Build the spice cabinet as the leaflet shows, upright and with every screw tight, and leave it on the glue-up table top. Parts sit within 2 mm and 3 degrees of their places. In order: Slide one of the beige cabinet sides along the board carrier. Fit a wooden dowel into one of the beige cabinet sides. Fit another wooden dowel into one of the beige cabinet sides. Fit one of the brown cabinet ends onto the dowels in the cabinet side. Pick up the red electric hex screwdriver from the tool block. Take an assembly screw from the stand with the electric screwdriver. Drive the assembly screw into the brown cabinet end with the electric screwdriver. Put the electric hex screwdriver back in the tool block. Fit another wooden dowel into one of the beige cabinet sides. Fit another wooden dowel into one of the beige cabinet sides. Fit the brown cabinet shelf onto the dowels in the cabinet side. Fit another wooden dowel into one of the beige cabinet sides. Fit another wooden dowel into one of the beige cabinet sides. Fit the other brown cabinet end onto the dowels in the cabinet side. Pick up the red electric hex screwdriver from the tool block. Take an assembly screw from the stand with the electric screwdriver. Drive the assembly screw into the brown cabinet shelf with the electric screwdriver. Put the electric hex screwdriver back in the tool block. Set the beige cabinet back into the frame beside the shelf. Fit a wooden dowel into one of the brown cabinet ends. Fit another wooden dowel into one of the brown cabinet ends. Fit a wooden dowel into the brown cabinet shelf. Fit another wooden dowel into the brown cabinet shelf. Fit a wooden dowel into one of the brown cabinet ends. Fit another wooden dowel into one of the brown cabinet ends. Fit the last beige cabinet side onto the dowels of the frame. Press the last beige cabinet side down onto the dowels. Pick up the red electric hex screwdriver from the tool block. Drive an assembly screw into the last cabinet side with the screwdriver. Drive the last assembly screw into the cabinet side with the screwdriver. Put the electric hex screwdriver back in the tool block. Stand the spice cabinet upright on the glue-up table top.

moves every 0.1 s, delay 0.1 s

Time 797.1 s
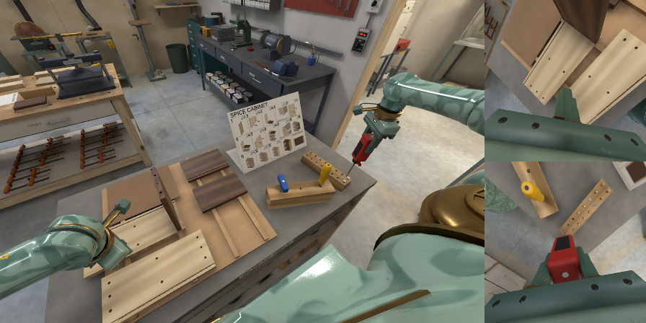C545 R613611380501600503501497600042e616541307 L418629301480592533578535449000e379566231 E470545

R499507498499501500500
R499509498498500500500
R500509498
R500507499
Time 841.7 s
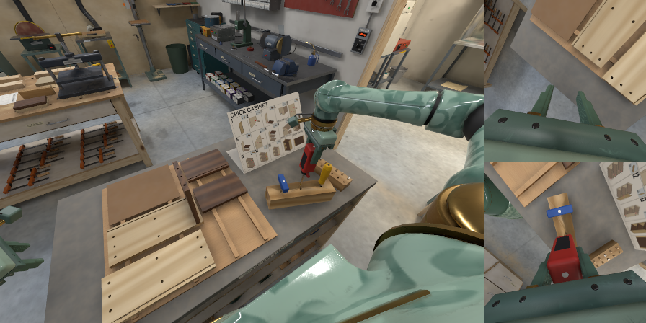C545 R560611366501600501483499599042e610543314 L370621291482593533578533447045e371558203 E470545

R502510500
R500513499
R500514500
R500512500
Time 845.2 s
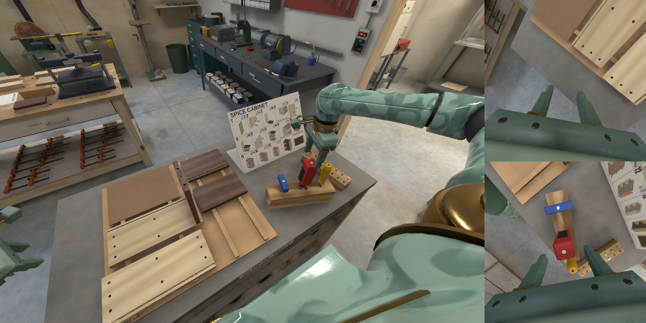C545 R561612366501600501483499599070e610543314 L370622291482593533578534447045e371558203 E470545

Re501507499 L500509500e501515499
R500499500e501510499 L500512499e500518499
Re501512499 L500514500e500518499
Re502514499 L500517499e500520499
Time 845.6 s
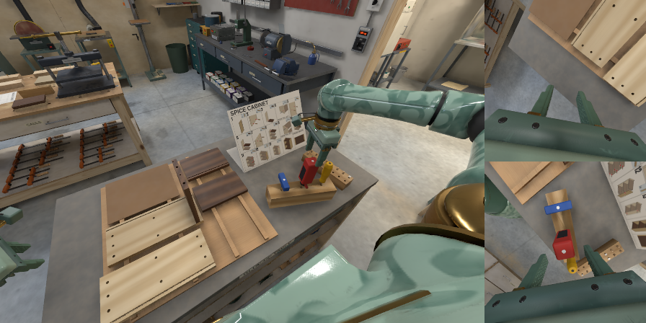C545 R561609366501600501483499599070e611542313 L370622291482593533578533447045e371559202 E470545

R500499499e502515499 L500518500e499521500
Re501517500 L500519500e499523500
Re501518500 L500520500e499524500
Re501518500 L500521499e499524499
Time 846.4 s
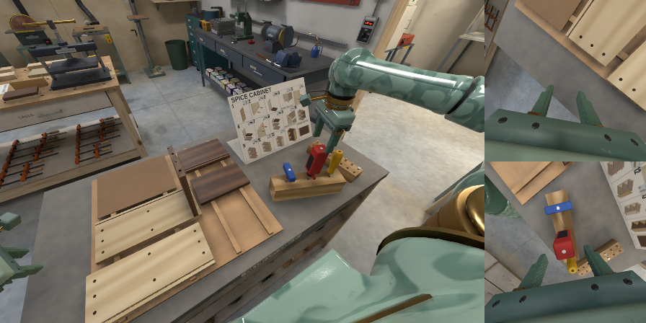C545 R563590363501600501483499599070e614540310 L372622288482593533578533447045e372563199 E470545

Re499515502 L501516500e499520500
R500500499e499513502 L500513500e499517500
Re499511502 L500511499e499513500
R500501500 L500509499e500511500
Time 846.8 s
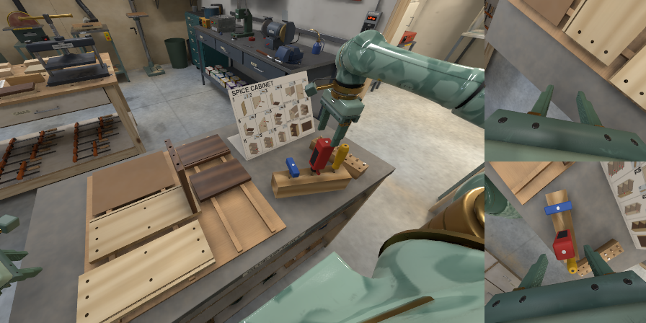C545 R564584361501600501483499599070e614538309 L373621286482593533578533447045e373563197 E470545

L500506500e500508500
Le500504500
hold
hold
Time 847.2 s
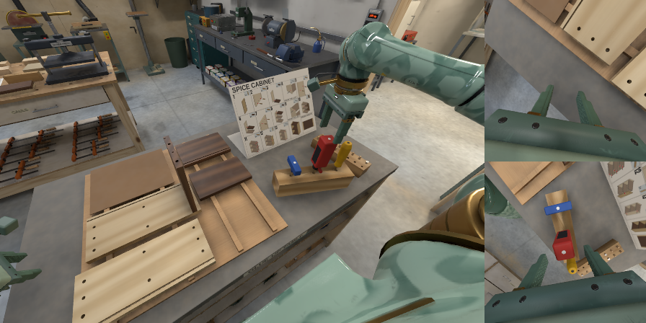C545 R564581361501600501483499599070e615538309 L373621286482593533578533447045e373563196 E470545

hold
R508497505500497500500
R517494513500495500500
R528494522500493500500
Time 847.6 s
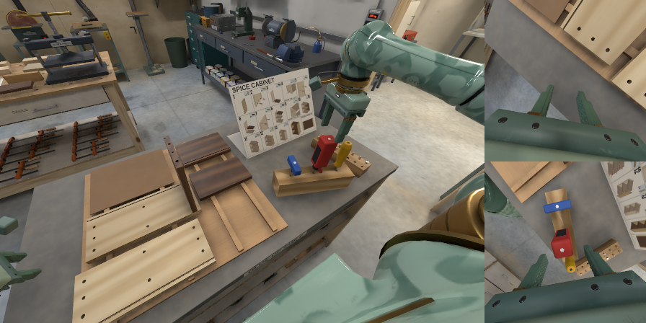C545 R567580363501600501480499598070e615538309 L373621286482593533578533447045e373563196 E470545

R535496529500492500460
R538504531500491500460
R536513530500491500469
R532524526501492500500
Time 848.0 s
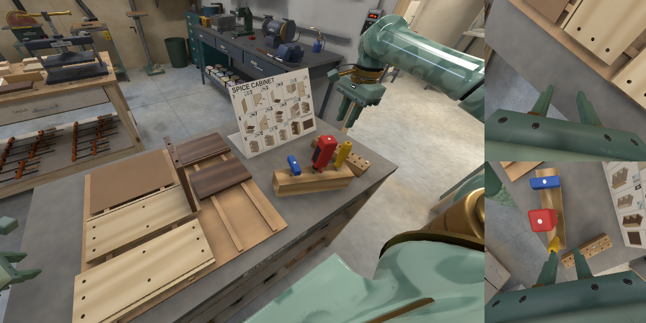C545 R582582376500600500468500595021e613538310 L373621286482593533578533447045e373563196 E470545

R528533522501493500500
R524539519501494500500
R520543517501495499500
R519545515501496499500
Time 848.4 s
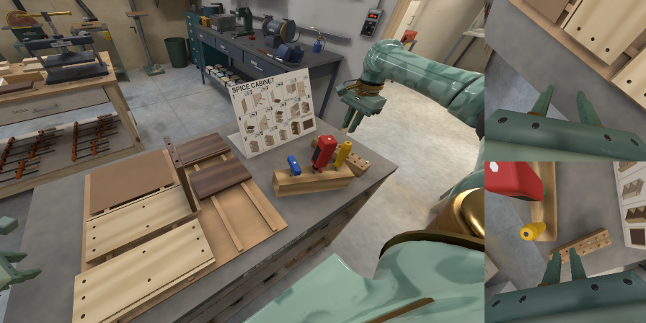C545 R592595383500600499460500592018e611540312 L373621286482593533578533447045e373563196 E470545

R518545515501496500500
R518545515501495500500
R518544514501495499500
R515537511501497499500
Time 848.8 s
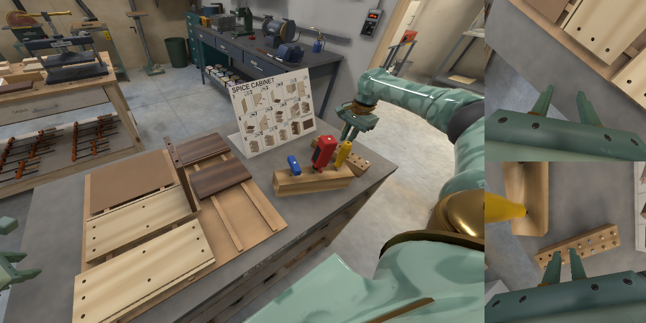C545 R599614389500600499454501589018e606545317 L373621286482593533578533447045e373563196 E470545

R510526508501498500500
R505514504
hold
R500500500
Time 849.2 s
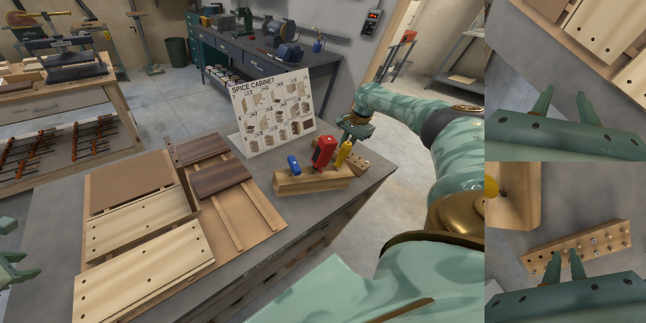C545 R603624392500600500452500587018e600551322 L373621286482593533578533447045e373563196 E470545

hold
hold
R500500500
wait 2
R501505501
R501511502501500499500
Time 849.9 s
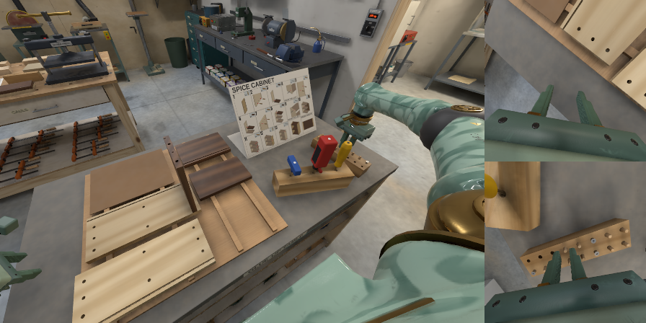C545 R603624393500600500452500588018e600551322 L373621286482593533578533447045e373563196 E470545

R501513502
R500511500
R500507499
hold
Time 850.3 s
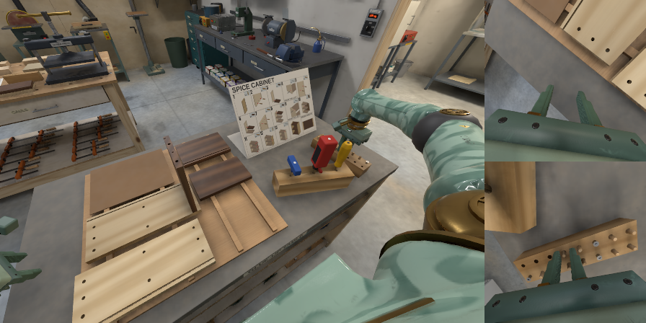C545 R603629393501600501452500588018e598553323 L373621286482593533578533447045e373563196 E470545

hold
R500499500500500500482
hold
hold
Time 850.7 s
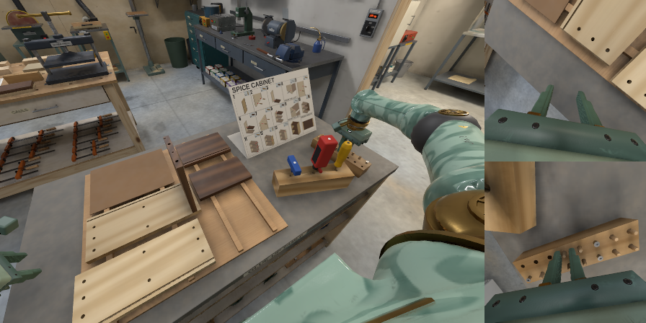C545 R603629393501600501452500588006e598554323 L373621286482593533578533447045e373563196 E470545

hold
hold
hold
hold
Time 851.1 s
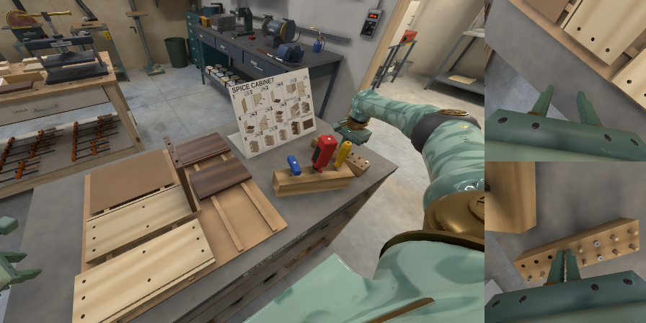C545 R603629393501600501452500588006e598554323 L373621286482593533578533447045e373563196 E470545

hold
hold
R500493500
R499484500
